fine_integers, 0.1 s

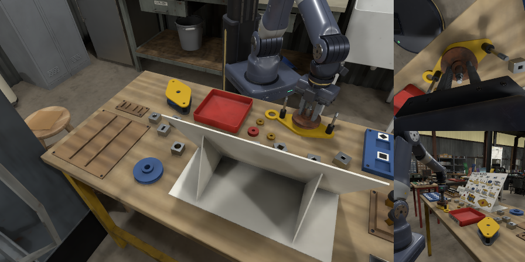R 469 -95 59, 0 -1 -100, 94 35 0, 35. Camera 916 -630 607, -67 22 -70, 36 93 -6
46921,-9489,5866,17868,25764,-120,3501

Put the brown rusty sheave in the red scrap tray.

46994,-9471,9409,17853,25746,-105,0
